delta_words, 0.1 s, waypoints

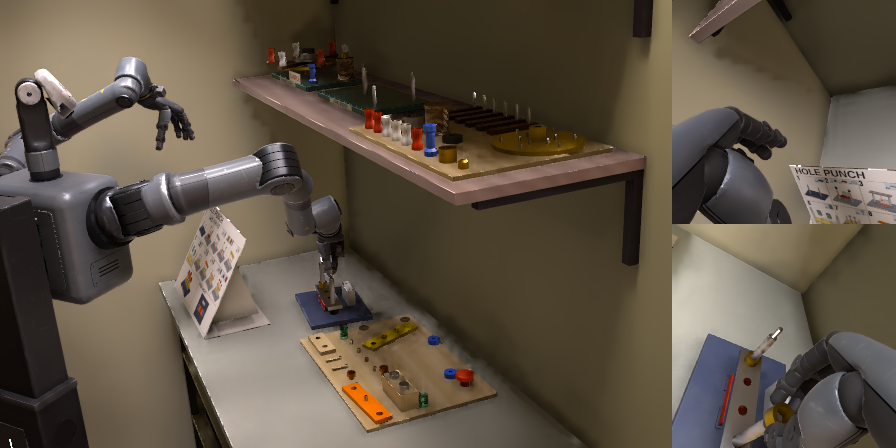R -77 808 1965, 1 100 2, 10 -2 99, 15, tips 16 32 124, 25 63 124, 6 63 125, -14 43 56. L -472 464 2106, 0 100 0, -49 0 -87, 96, tips 17 13 122, 29 -106 123, 6 -107 125, -18 -107 121. Base. Camera 1779, -2 33 94, 100 7 0

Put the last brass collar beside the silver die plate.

R down 12 tipaway 0 close 14t501511497i500494498m500494498r500500500 L right 0 tipaway 1 B500500500
